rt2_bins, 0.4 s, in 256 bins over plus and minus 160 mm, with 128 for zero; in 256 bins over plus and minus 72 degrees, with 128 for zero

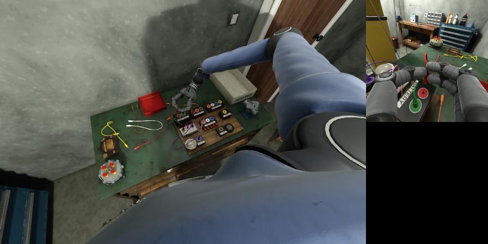R 648 -220 989, -46 82 -33, 86 50 4, 0, tips 0 -12 160, 15 7 159, -15 12 161. Base. Head -24 58. Camera 122 -37 1743, 48 -21 -85, -40 -92 0

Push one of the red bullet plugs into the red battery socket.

0 128 127 105 128 128 128 255 128 130 127 128 127 128 128 127 128 128 128 128 128 128
